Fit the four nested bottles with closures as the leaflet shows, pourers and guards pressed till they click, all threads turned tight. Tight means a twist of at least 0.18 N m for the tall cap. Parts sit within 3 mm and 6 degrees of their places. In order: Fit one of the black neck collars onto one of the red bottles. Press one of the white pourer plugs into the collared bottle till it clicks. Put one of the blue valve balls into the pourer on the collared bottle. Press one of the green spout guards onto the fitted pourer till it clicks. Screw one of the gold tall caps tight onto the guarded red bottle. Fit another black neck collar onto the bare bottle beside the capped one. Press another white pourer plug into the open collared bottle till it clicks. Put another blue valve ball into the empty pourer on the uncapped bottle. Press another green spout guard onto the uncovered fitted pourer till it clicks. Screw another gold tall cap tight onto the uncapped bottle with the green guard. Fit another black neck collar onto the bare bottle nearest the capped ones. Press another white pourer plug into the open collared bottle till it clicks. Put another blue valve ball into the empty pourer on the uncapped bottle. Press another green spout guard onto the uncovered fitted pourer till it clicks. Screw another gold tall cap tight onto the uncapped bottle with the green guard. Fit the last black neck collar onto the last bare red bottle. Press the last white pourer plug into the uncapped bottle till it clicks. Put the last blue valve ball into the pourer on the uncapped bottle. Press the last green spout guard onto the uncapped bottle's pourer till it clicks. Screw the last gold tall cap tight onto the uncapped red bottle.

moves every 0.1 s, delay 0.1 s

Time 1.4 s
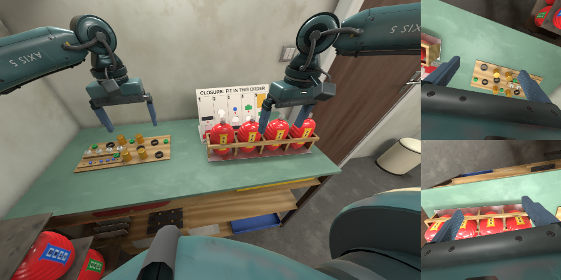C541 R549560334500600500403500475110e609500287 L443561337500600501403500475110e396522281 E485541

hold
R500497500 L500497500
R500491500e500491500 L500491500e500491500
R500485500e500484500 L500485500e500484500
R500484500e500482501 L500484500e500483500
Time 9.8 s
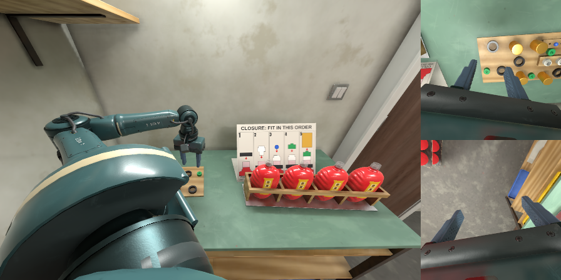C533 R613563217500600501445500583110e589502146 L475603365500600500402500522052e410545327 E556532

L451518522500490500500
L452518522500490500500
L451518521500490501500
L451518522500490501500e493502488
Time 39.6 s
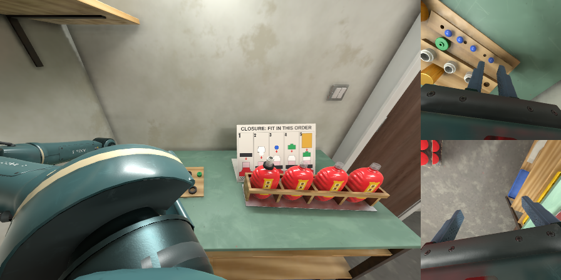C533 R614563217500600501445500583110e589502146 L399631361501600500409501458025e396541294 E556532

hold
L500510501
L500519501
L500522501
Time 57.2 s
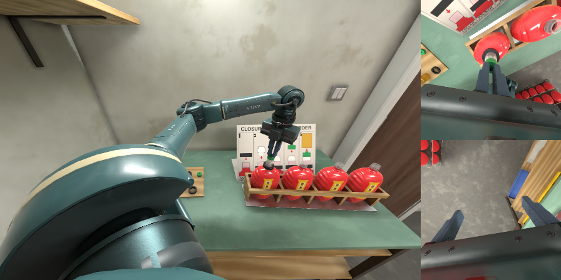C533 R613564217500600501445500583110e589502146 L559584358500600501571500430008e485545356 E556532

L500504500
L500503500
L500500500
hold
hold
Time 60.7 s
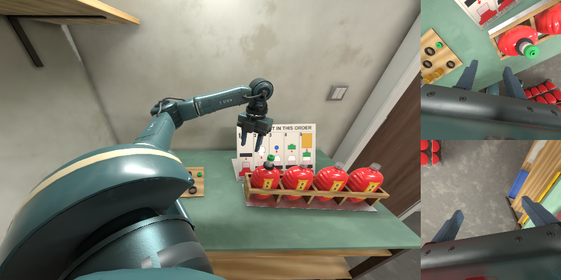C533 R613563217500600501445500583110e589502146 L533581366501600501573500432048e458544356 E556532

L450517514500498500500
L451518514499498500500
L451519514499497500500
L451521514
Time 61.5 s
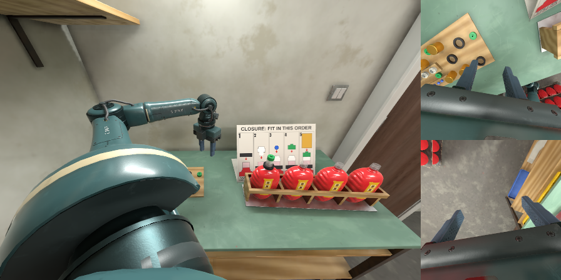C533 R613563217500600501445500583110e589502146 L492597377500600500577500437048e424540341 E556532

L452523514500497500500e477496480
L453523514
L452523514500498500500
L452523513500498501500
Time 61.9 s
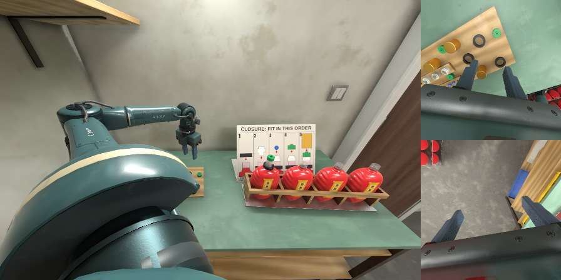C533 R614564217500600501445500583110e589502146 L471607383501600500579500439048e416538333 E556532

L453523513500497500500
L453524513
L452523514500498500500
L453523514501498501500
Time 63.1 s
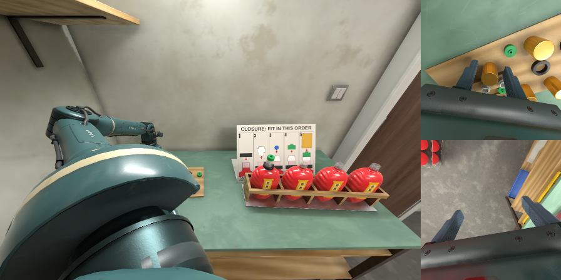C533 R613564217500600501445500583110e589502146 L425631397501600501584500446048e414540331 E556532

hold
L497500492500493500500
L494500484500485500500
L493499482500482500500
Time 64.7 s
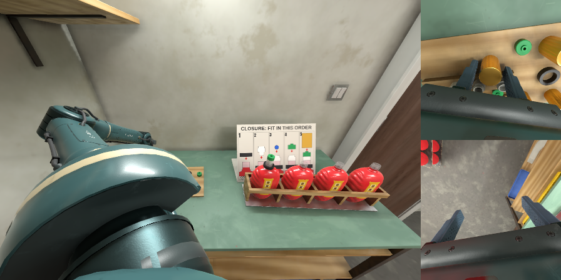C533 R613563217500600501445500583110e589502146 L422639389500600501595500469047e413539330 E556532

hold
hold
hold
hold
L500479500
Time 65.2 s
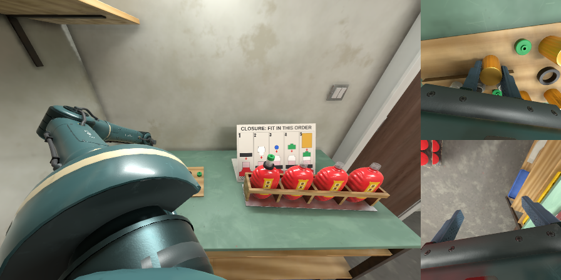C533 R613563217500600501445500583110e589502146 L422639389500600501595500469035e412539330 E556532

L503458500500499500500
L515454496500496500500
L531462492500492500500e493490489
L542467491499488500500
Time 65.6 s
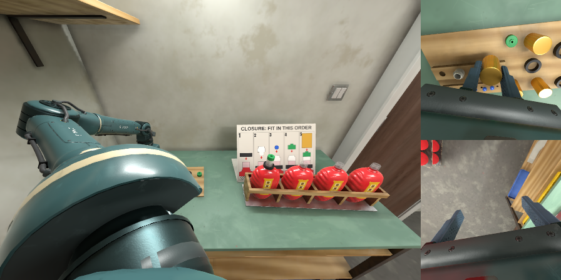C533 R613563217500600501445500583110e589502146 L426624388500600501596500473035e409534325 E556532

L546469490499484500500
L548471489500483500500
L549473488500482500500
L551475488500482499500
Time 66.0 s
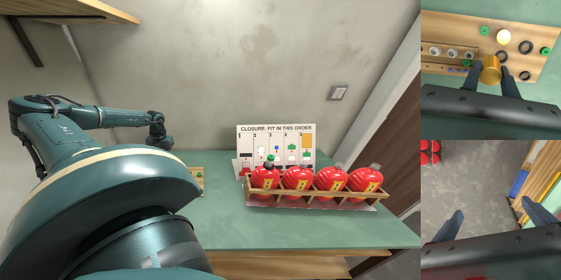C533 R613564217500600500445500583110e589502146 L446611384500600501600500495035e409531323 E556532

L552476489499482499500e508504512
L552477489499482500500e510510516
L552478489500482500500
L553479488500482500500
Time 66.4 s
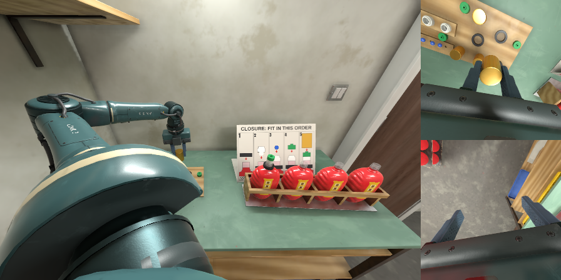C533 R613563217500600501445500583110e589502146 L467601379500600501598500521035e412532328 E556532

L553480488500482500500
L553481488500482499500
L553482488500482499500
L553482488500482500500
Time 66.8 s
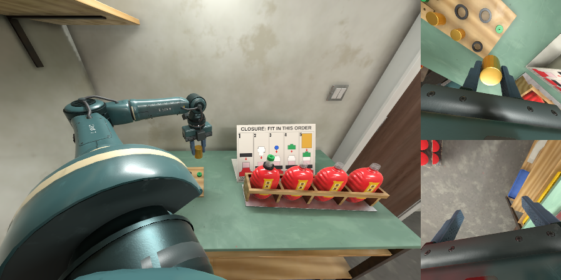C533 R613564217500600500445500583110e589502146 L493592373500600501588499548035e424539341 E556532

L554482488500482500500
L554483488500482500500
L554484488499482500500
L554485488500482499500
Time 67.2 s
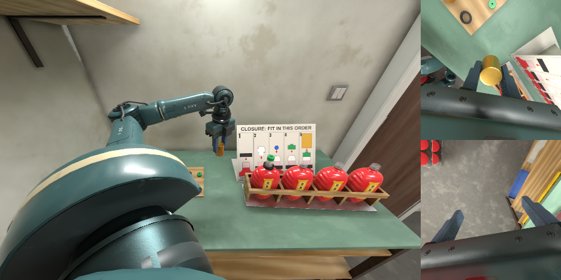C533 R613564217500600500445500583110e589502146 L515584368500600500572500569035e444546352 E556532

L554485488500482499500
L554485488500482500500e554503511
L555485488500482500500e556491508
L555486487500482500500e551482504
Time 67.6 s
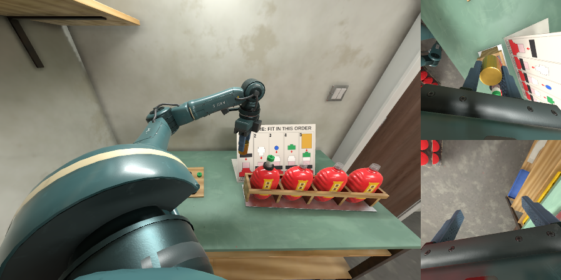C533 R614564217501600500445500583110e589502146 L538578363500600500552500585035e467547357 E556532

Re499501500 L553487488500483499500e548478500
L545488490500486499500e541480497
Re500501500 L534492492501490500500e531483496
L519500496500494500500e515491497
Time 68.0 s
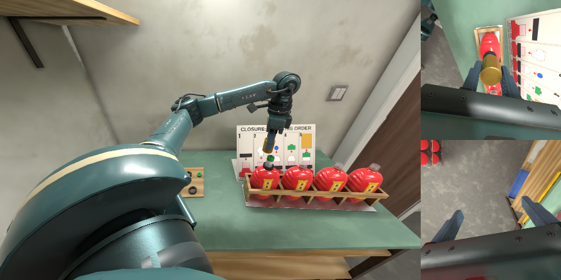C533 R614564217501600500445500583110e589502146 L557574359500600500534500594035e485539356 E556532

L506507499e503498499
L500506500500500499500e498501500
Re500501500 Le498502500
hold
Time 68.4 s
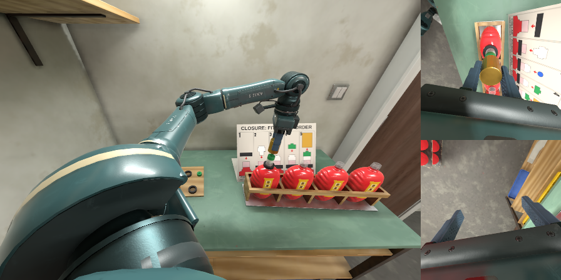C533 R613562217500600500445500583110e589502146 L559574358501600500532499595035e486537356 E556532

hold
hold
L500503500
L500504499
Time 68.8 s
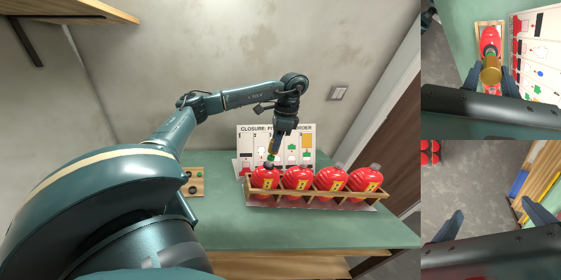C533 R613563217500600501445500583110e589502146 L559575358501600500532499595035e486538356 E556532

L500506499
L500505500
L500505501
L500505501
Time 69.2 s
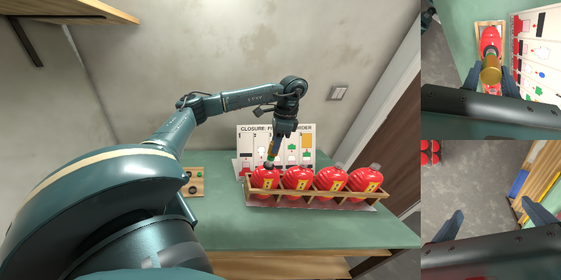C533 R613563217500600501445500583110e589502146 L559577358501600500532499595035e486539356 E556532

L500506500
L500505500
L500505500
L500505500
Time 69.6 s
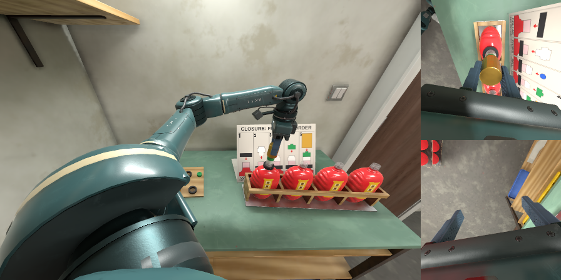C533 R613563217500600501445500583110e589502146 L559580358500600500532499595035e485540356 E556532

L500506500
L500506500
L500505500
L500505500
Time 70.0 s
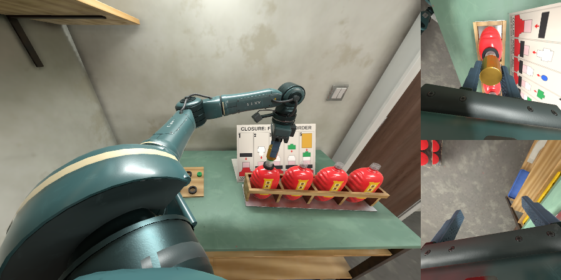C533 R613563217500600501445500583110e589502146 L559582358500600500532499595035e485541357 E556532

L500505499
L500505499
L500505500
L500506500
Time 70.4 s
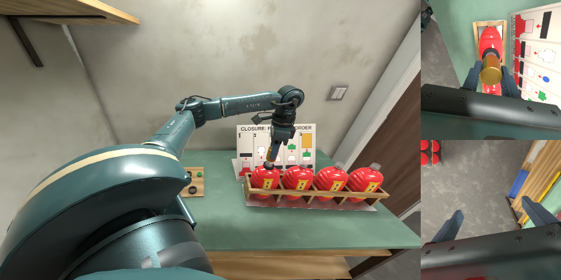C533 R613563217500600501445500583110e589502146 L559584358501600500532499595035e485542357 E556532

L500506500
L500505500
L500505500
L500505500
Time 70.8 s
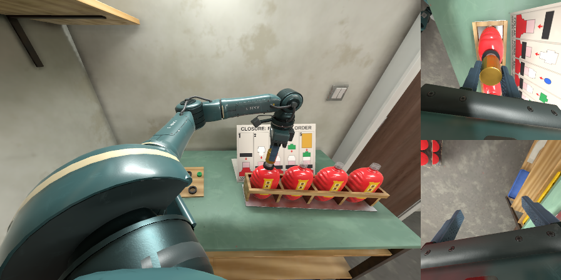C533 R613563217500600501445500583110e589502146 L559586358500600500532499595035e485543357 E556532

L500505500
L500505500
L500506500
L500506500
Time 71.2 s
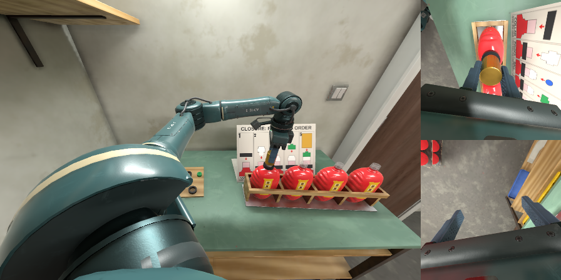C533 R613563217500600501445500583110e589502146 L559588358501600500532499595035e484544357 E556532

hold
L500500500
hold
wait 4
L500501500500523500500
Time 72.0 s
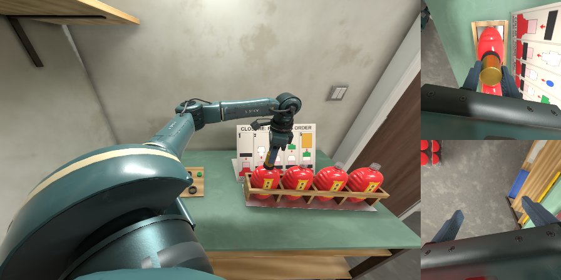C533 R613563217500600501445500583110e589502146 L559589358501600500532499595035e484544357 E556532

L500501500500546500500
L500501500500556500500
L500501500500556500500
L500501500500557500500
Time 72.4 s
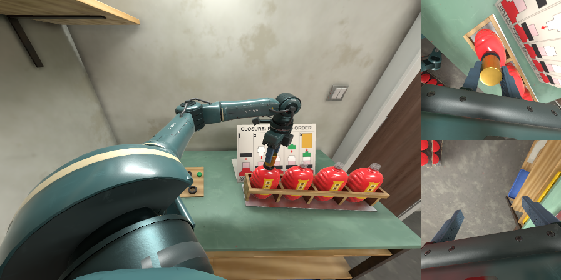C533 R613563217500600501445500583110e589502146 L559589358501600500587499550035e484544357 E556532

L500501500500557500500
L500501500500557500500
L500501500500557500500
L500501500500557500500e499496501
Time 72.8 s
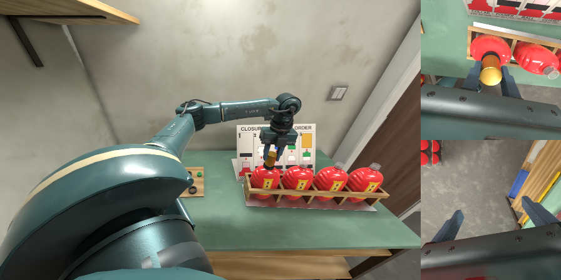C533 R613563217500600501445500583110e589502146 L559589358500600500595500470035e485545357 E556532

L500501500500557500500
L500501500500557500500
L500501500500557500500
L500501500500557500500
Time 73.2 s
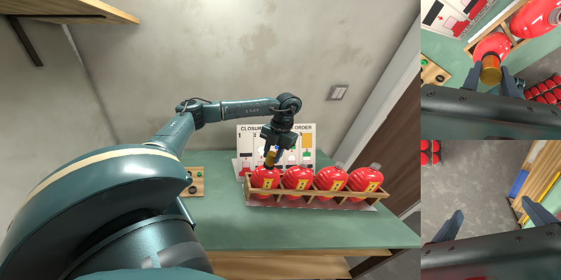C533 R613563217500600501445500583110e589502146 L559589358500600500552500415035e485543357 E556532

L500501500500557500500
L500501500500557500500
L500501501500557500500
L500501501500557500500
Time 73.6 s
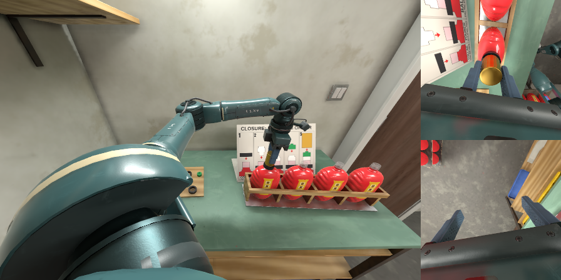C533 R613563217500600501445500583110e589502146 L559589358500600500463500407035e485544357 E556532

L500501500500556500500
L500501500500557500500e499496501
L500501500500557500500
L500501500500557500500
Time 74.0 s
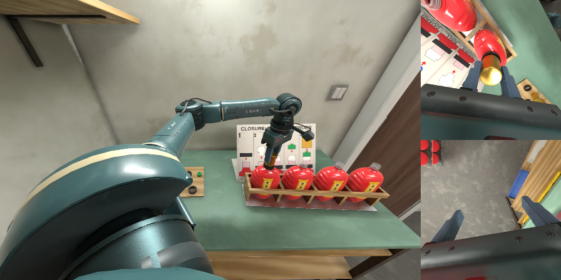C533 R613563217500600501445500583110e589502146 L559589358500600501407501464035e484543357 E556532

L500501500500557500500
L500501500500557500500
L500501500500557500500
L500501500500557500500
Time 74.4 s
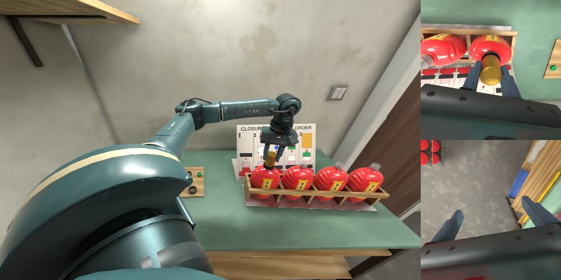C533 R613563217500600501445500583110e589502146 L559589358501600501410500544035e484544357 E556532

L500501500500556500500
L500501500500557501500
L500501500500553501500
L500501500500534500500
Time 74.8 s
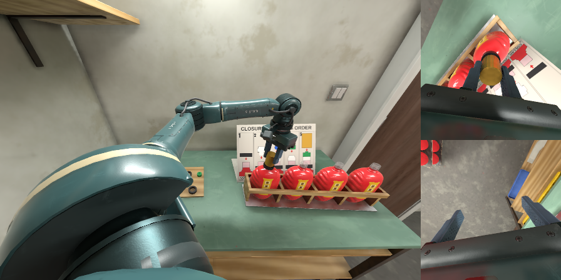C533 R613563217500600501445500583110e589502146 L559590358501600500470500595035e484544357 E556532

L500501500500509500510
L500501500500479500500
L500500500500456500500e500496501
L500499500500445500500
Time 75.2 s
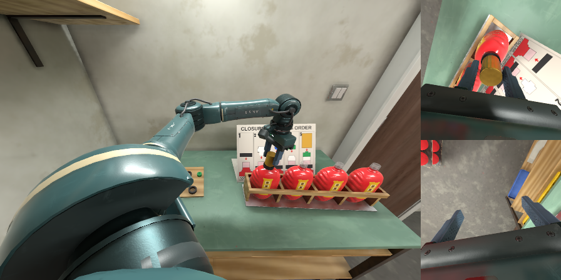C533 R613563217500600501445500583110e589502146 L559590358501600500451500587045e484544357 E556532

L500499500500443500500
L500500500500443500500
L500500501500443500500
L500500500500443500500
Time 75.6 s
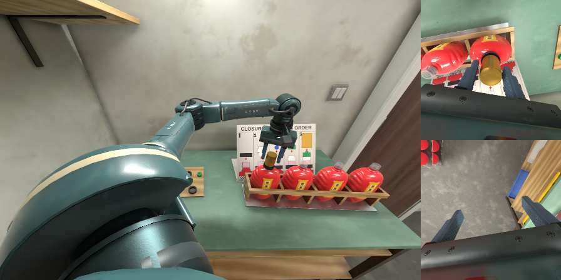C533 R613563217500600501445500583110e589502146 L559590358500600500406500533045e484544357 E556532

L500500500500443500500
L500500500500443500500
L500500500500442500500
L500500500500442500500e499497501
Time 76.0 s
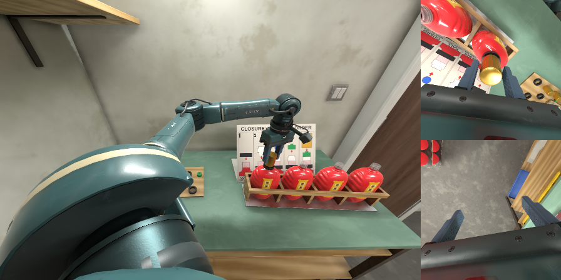C533 R613563217500600501445500583110e589502146 L559590358500600500417500444045e484544357 E556532

L500500500500443500500
L500500500500443500500
L500500500500443500500
L500500500500443500500
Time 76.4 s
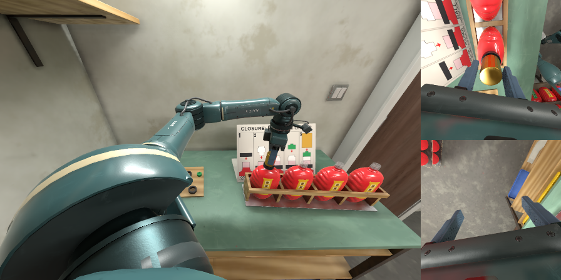C533 R613563217500600501445500583110e589502146 L559589358500600500485500401045e484544357 E556532

L500500500500443500500
L500500500501443500500
L500500500501443500500
L500500500500443500500
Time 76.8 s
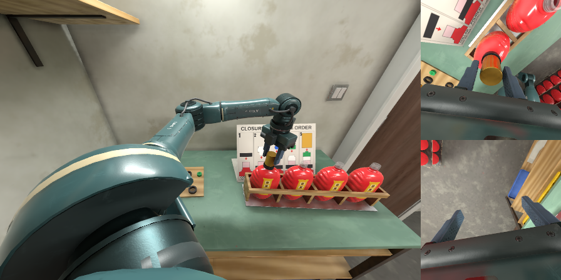C533 R613563217500600501445500583110e589502146 L559589358500600501563500422045e484544357 E556532

L500500500500443500500e500499500
L500500500500443500500
L500500500500443500500
L500500500500443500500
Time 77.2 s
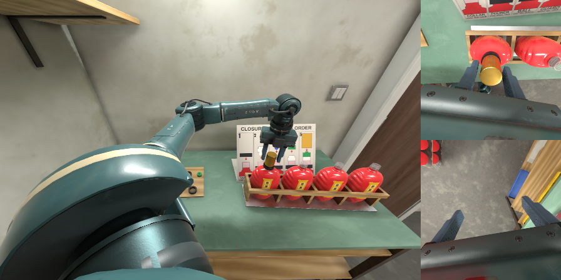C533 R613564217500600501445500583110e589502146 L559590358500600500600500494045e484545357 E556532

L500500500500443500500
L500500500500443500500e501499500
L500500500500443500500
L500500500500443500500
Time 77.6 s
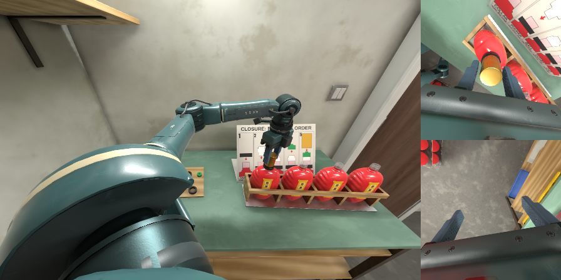C533 R614564217500600501445500583110e589502146 L559590358500600500572500569045e484545357 E556532

L500501500500446500500
L500500500500466500500
L500500500500487500500
hold
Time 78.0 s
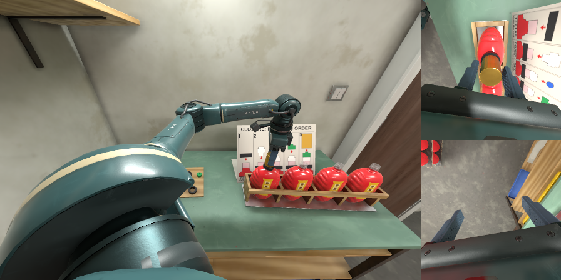C533 R613564217500600501445500583110e589502146 L559590358500600500529500596045e484546357 E556532

L500500500500500500485
hold
hold
hold
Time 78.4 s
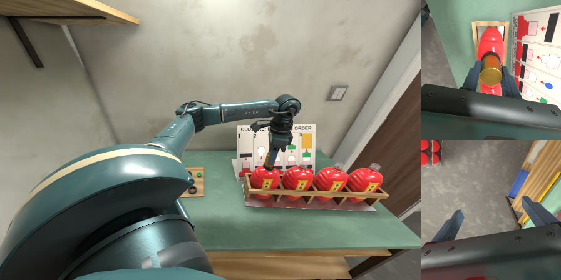C533 R613564217500600501445500583110e589502146 L559590358500600500529500596035e484546357 E556532

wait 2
L500500500500523500500
Re499500500 L500500500500546500500e500497500
L500501500500557500500
L500501500500557500500
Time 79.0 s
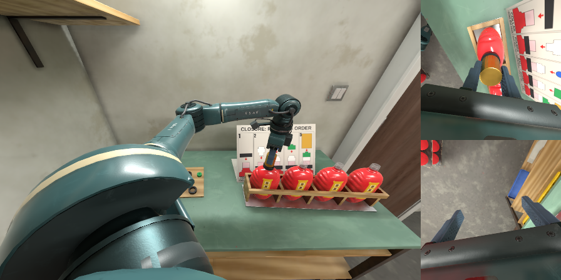C533 R613564217500600501445500583110e589502146 L559590358500600500565499576035e484545357 E556532

L500501500500557500500
L500501500500557500500
L500501500500557500500
L500501500500557500500
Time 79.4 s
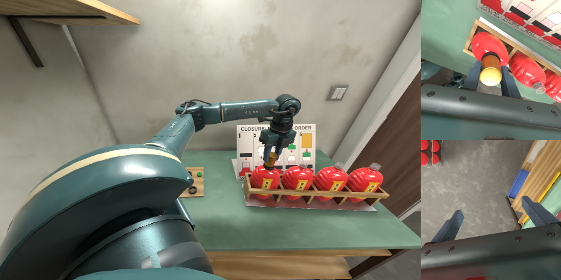C533 R613564217500600501445500583110e589502146 L559590358501600500599499513035e484545357 E556532

L500501500500557500500
L500501500500557500500e499496501
L500501500500557500500
L500501500500557500500
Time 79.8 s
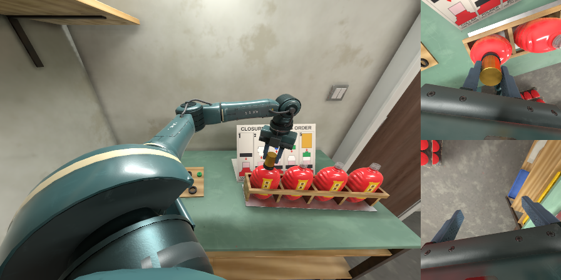C533 R613563217500600501445500583110e589502146 L559589358501600500570500429035e484543357 E556532

L500501500500558500500
L500501500500557500500
L500501500500557500500
L500501500500557500500
